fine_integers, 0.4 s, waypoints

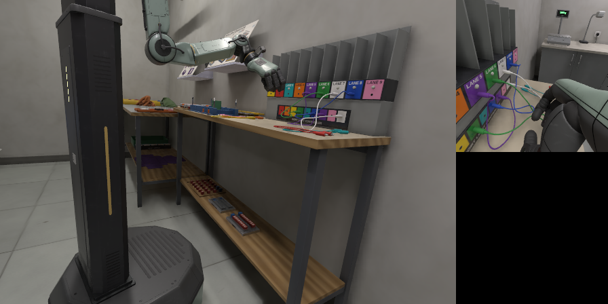R 514 -266 982, 47 -18 -86, -34 -94 1, 10, tips 22 36 128, 23 77 131, 8 52 88, -13 48 79. Base. Camera -310 -827 934, 69 69 -23, 72 -69 7
51401,-26561,98220,28982,-5096,7799,979,2194,3564,12821,2331,7694,13098,831,5212,8847,-1343,4808,7880,0,0,0

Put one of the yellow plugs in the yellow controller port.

50504,-11639,92593,28459,-6629,7574,990,2185,3489,12892,2341,7608,13123,830,5221,8873,-1343,4809,8006,-7,0,6
